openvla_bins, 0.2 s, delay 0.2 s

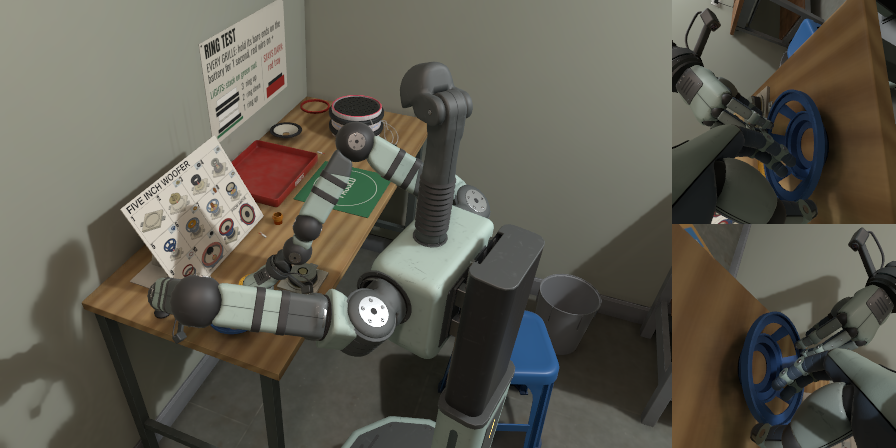R -204 192 1435, -18 52 83, -88 28 -37, 34, tips 13 16 105, 20 63 105, 5 63 105, -8 34 56. L -312 229 1386, -18 53 83, -88 29 -38, 33, tips 12 -16 105, 20 -62 105, 5 -62 105, -8 -34 55. Base. Camera 1089, 1 -79 -61

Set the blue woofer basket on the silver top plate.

129 129 129 128 128 128 107 128 128 128 128 128 128 128 128 128 128 128 128 128 128 128 128 128 128 105 128 128 128 128 128 128 128 128 128 128 128 128 128 128 128
